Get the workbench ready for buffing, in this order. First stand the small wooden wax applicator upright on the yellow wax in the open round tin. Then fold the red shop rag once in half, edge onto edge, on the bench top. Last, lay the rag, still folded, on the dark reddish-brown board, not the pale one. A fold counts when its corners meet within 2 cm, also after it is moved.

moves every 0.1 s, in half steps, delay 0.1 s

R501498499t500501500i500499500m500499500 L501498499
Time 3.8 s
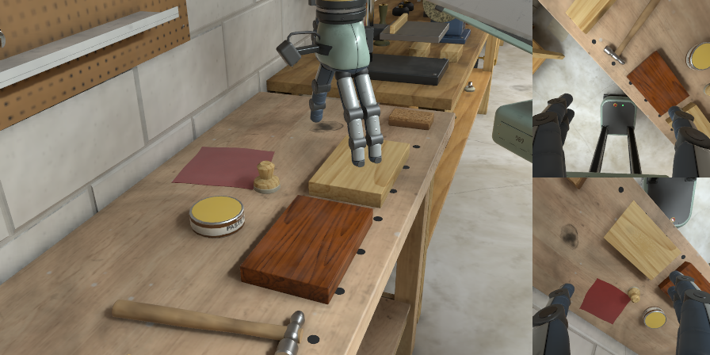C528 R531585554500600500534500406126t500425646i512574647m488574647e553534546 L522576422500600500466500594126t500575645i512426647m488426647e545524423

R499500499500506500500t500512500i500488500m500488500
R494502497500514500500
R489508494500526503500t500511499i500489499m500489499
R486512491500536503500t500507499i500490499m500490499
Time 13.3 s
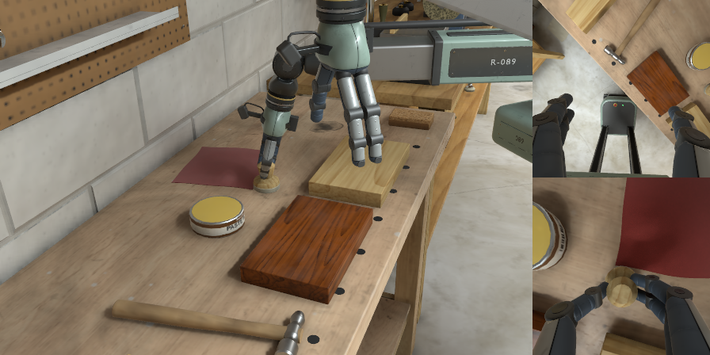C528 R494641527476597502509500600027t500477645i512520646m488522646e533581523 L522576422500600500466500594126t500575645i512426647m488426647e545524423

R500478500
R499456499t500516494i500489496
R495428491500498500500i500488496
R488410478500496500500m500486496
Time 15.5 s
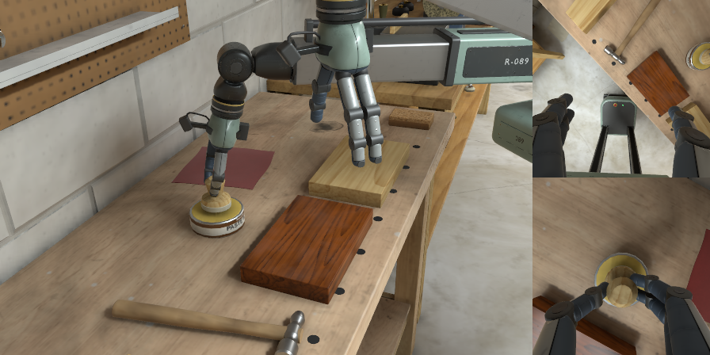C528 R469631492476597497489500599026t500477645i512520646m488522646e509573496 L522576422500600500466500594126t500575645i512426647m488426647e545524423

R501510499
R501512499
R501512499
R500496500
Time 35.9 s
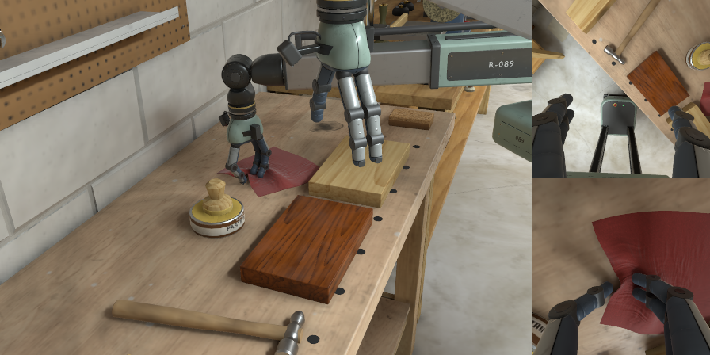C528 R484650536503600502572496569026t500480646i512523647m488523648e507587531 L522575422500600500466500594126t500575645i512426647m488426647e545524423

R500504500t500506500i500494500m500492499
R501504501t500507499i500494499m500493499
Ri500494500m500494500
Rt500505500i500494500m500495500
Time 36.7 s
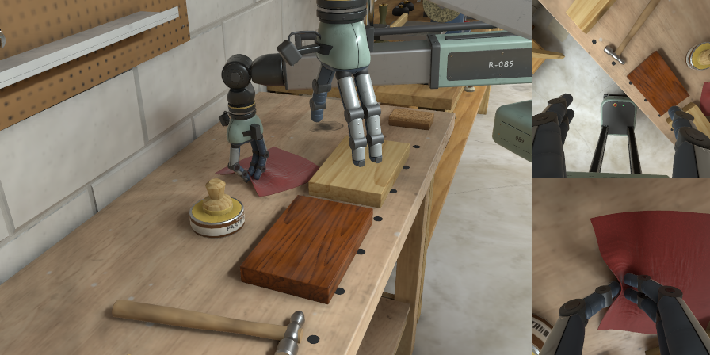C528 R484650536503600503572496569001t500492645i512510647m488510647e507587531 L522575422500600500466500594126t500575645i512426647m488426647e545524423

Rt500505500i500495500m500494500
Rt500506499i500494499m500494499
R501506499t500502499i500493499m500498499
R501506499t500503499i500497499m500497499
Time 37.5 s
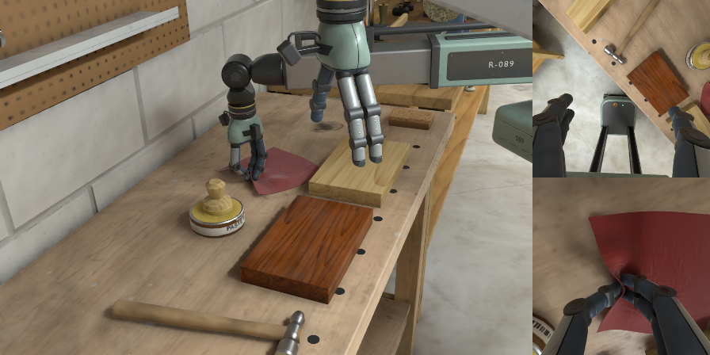C528 R484649536503600502572496569000t500493646i512507647m488506647e507587531 L522576422500600500466500594126t500575645i512426647m488426647e545524423

hold
Ri500489495
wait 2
R499492496499496501500
R499484490499492501500
R496478484499484501500
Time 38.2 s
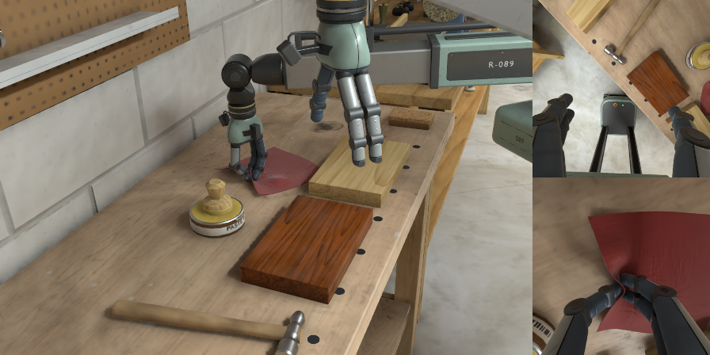C528 R484649535502600502570497571000t500494646i512506647m488506647e507586531 L522576422500600500466500594126t500575645i512426647m488426647e545524423

R495478477499480501500
R494482470499472501500
R492488466499470501500
R492492466500468500500
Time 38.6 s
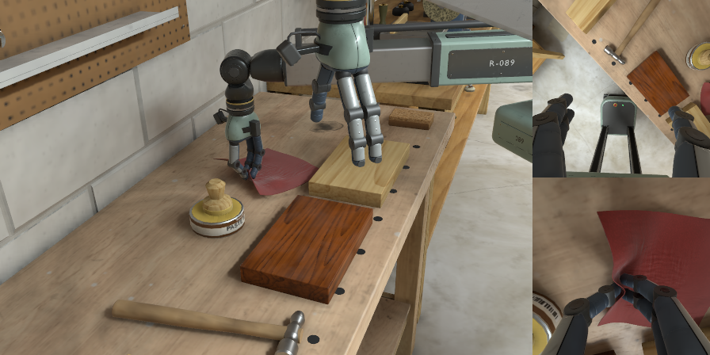C528 R482646531501600501559498581000t500494646i512506647m488506647e507584527 L522575422500600500466500594126t500575645i512426647m488426647e545524423

R494494470500472500500
R494494476500478500500
R498494483500484500500
R499496490
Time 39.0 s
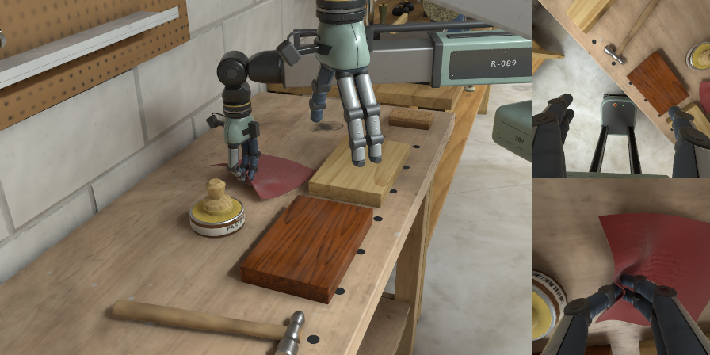C528 R481645526501600502547498588000t500494646i512506647m488506647e505583523 L522576422500600500466500594126t500575645i512426647m488426647e545524423

hold
hold
hold
hold
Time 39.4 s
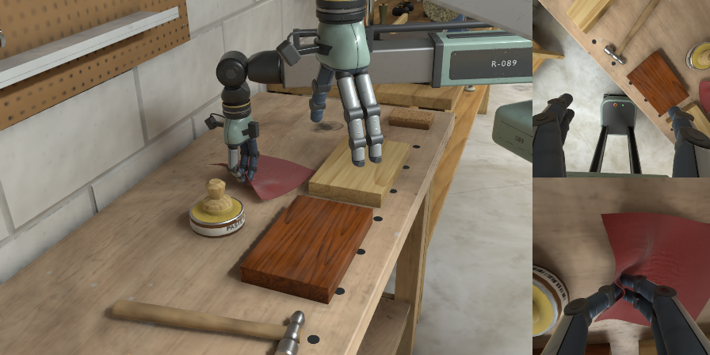C528 R481645526501600502545498589000t500494646i512506647m488506647e505583523 L522576422500600500466500594126t500575645i512426647m488426647e545524423

hold
hold
R500490500496506504500
R500484500490514507500
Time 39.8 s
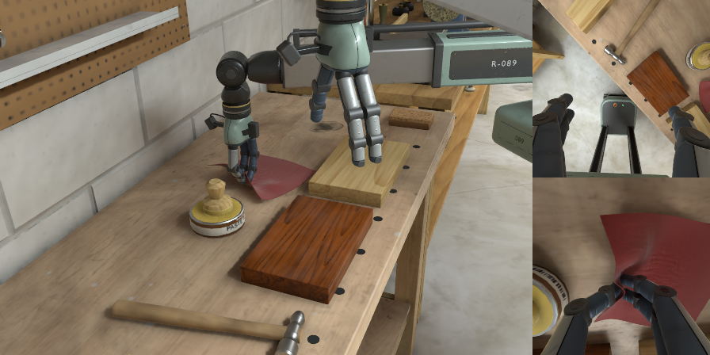C528 R481645526501600501546499589000t500494646i512506647m488506647e506583523 L522576422500600500466500594126t500575645i512426647m488426647e545524423

R500474503483522511500
R504470507476524515500
R509466516470520520500
R516468523464514523500
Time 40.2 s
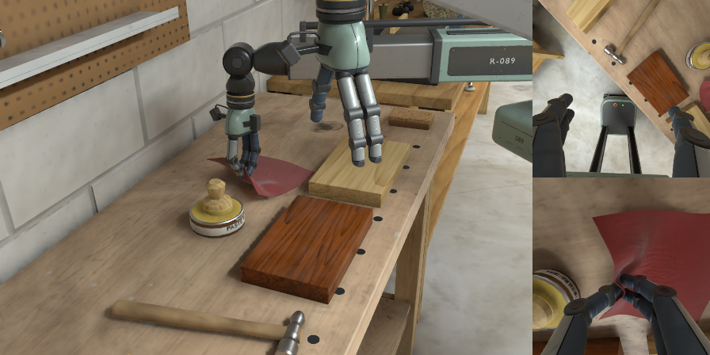C528 R481640527492599489557514581000t500494646i512506647m488506647e511580530 L522576422500600500466500594126t500575645i512426647m488426647e545524423

R520472530462506527500
R522476535461502529500
R525480535461500529500
R523484533461500529500
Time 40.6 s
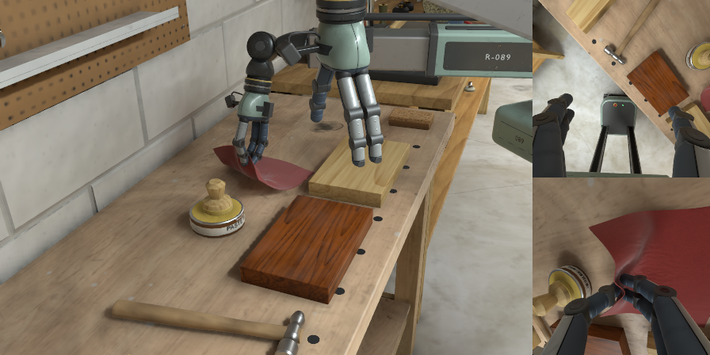C528 R484636532476591467554541573000t500494646i512506647m488506647e523580546 L522576422500600500466500594126t500575645i512426647m488426647e545524423

R523488533462500527500
R525492535462500527500
R524496537462500527500
R526500539461500529500
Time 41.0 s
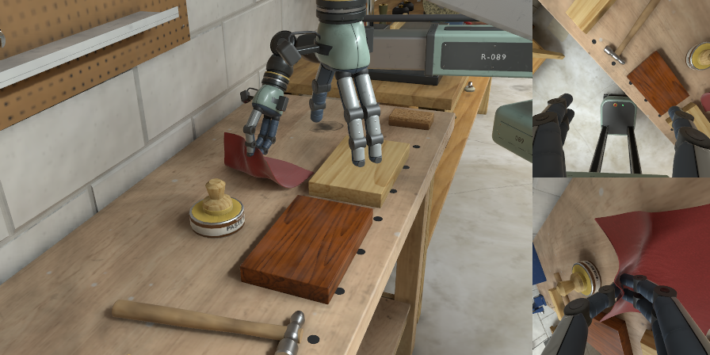C528 R488634537462576448545565561000t500494646i512506647m488506647e535586560 L522576422500600500466500594126t500575645i512426647m488426647e545524423

R529506542461500529500
R533512543462500527500
R540520551467500526500
R542528556471500522500
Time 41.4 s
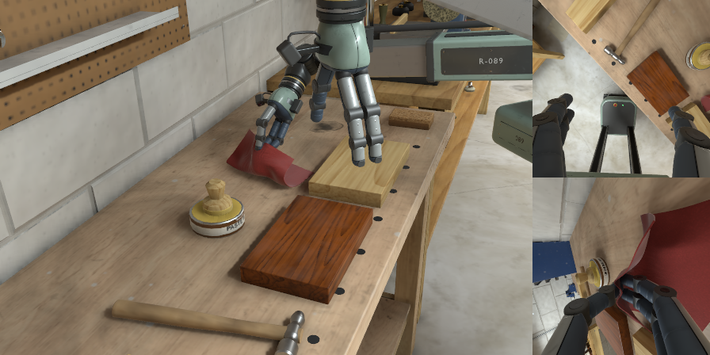C528 R493636545451555433533583544000t500494646i512506647m488506647e545598573 L522575422500600500466500594126t500575645i512426647m488426647e545524423

R541534555481500515500
R536534546490500507500
R523524527
hold
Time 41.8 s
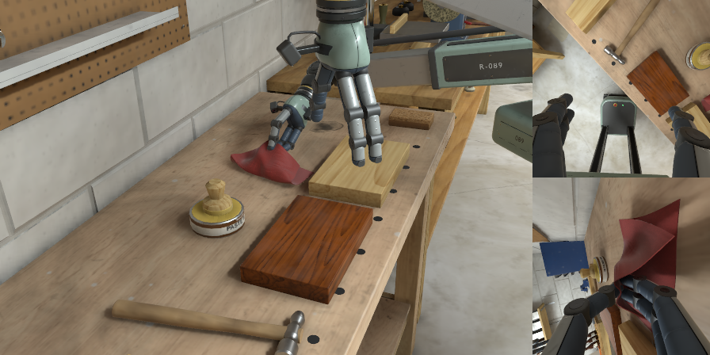C528 R499641553447546428527589537000t500494646i512506647m488506647e551608583 L522575422500600500466500594126t500575645i512426647m488426647e545524423

R503502503500500500500
hold
hold
hold
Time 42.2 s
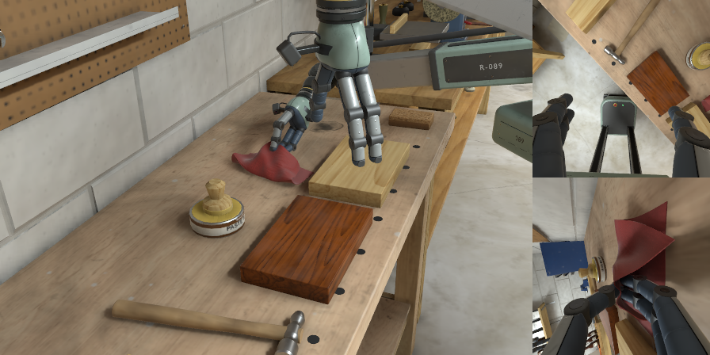C528 R500642554447546428527589536000t500494646i512506647m488506647e552608583 L522575422500600500466500594126t500575645i512426647m488426647e545524423

hold
hold
hold
R500500497503500497500
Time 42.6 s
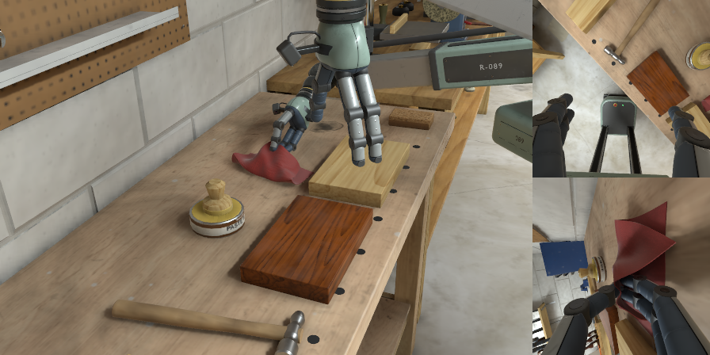C528 R500642554447546428527589537000t500494646i512506647m488506647e552608583 L522575422500600500466500594126t500575645i512426647m488426647e545524423

R500502497509498495500
R500506497514496492500
R499510499517494489500
R499512499522494485500
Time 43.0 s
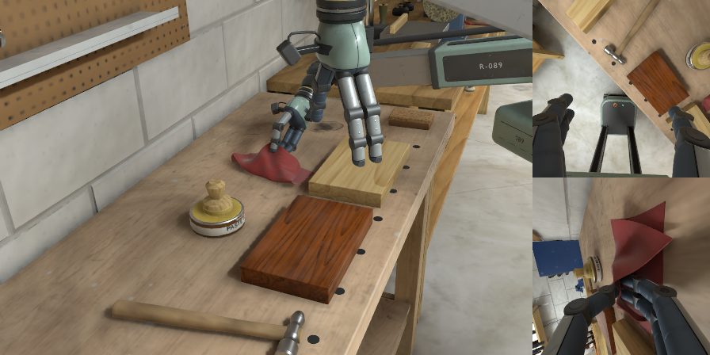C528 R500644554451553431530585543000t500494646i512506647m488506647e550606582 L522575422500600500466500594126t500575645i512426647m488426647e545524423

R497514497523494484500
R499512496523494484500
R499512496522494485500
R499508499517494489500
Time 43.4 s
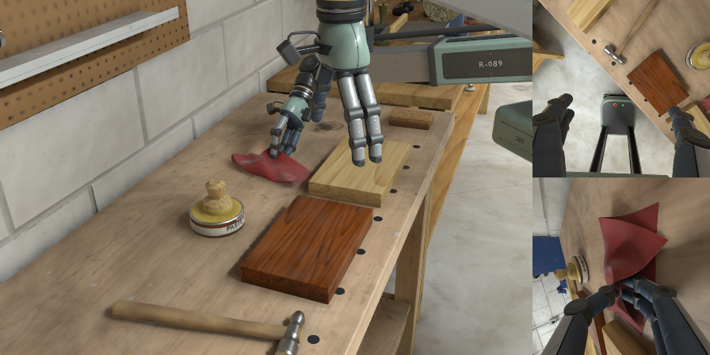C528 R499647553459566437536575555000t500494646i512506647m488506647e545602579 L522576422500600500466500594126t500575645i512426647m488426647e545524423

R499506499514496492500
hold
hold
hold
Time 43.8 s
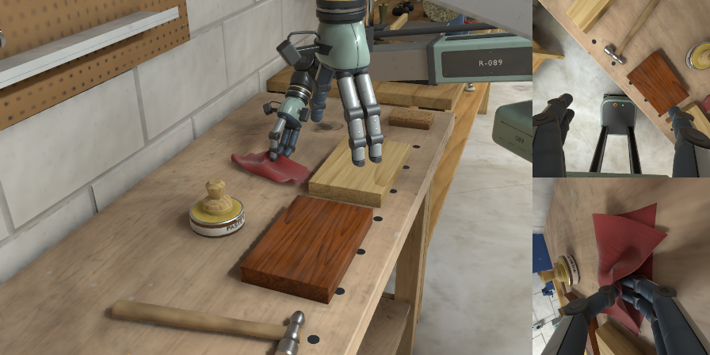C528 R499648553463571440538570560000t500494646i512506647m488506647e543600577 L522576422500600500466500594126t500575645i512426647m488426647e545524423

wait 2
R495496491
R489496486
R489496486
hold
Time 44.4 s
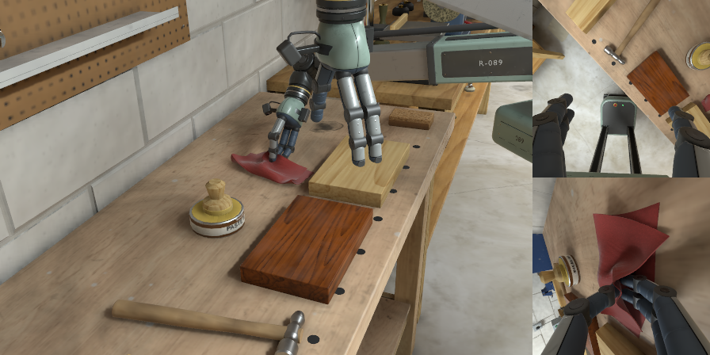C528 R498648552462571440538570560000t500494646i512506647m488506647e542600576 L522575422500600500466500594126t500575645i512426647m488426647e545524423

hold
hold
R500496500m500489495
R501494501t500506496i500496497m500496497
R501492501t500491499i500509499m500509499
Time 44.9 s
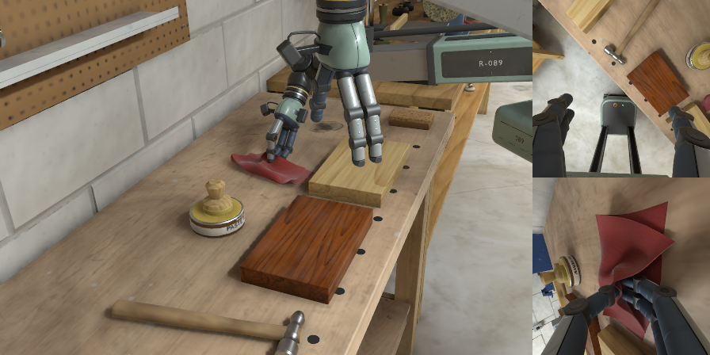C528 R498647552462571440538570560000t500494646i512506647m488506647e542600576 L522576422500600500466500594126t500575645i512426647m488426647e545524423

R504490502t500481500i500518500m500518500
R504490502t500479500i500519500m500519500
Rt500486501i500514501
R501492501t500494500i500506500m500506500
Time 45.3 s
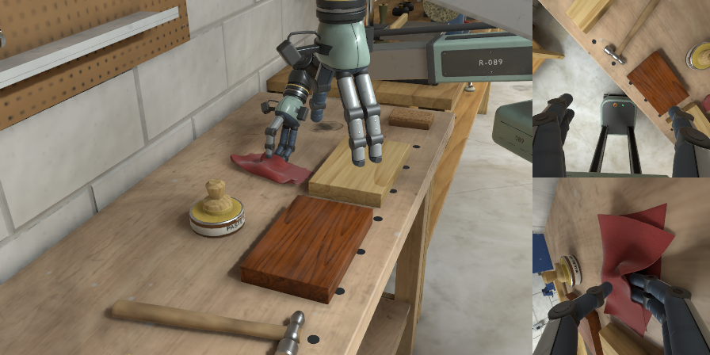C528 R498646552462571440538570560031t500475645i512523646m488523647e542599576 L522576422500600500466500594126t500575645i512426647m488426647e545524423

R501492501t500499500
R503492503m500501500
R504490504
R511482512503500497500
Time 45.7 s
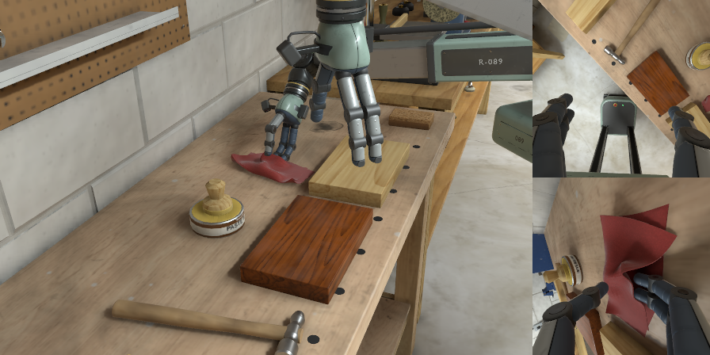C528 R498645553462571440538570560034t500474646i512525646m488525646e543598576 L522576422500600500466500594126t500575645i512426647m488426647e545524423

R518472519506500494500
R526462530509500495500
R530458535510500493500
R530458535511500495500
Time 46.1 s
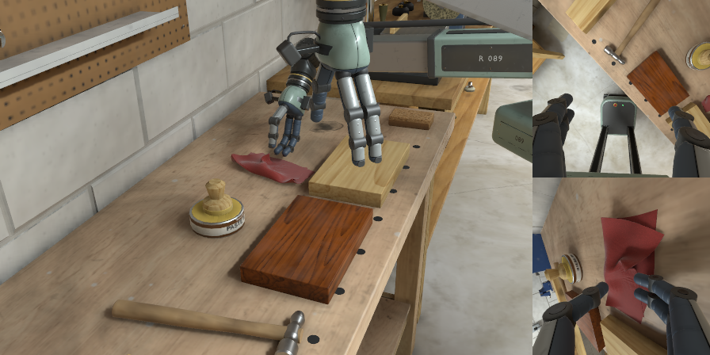C528 R502640557465574443540567563034t500474645i512525646m488525646e545592579 L522576422500600500466500594126t500575645i512426647m488426647e545524423

R528464529510500493500
R518476519
hold
hold
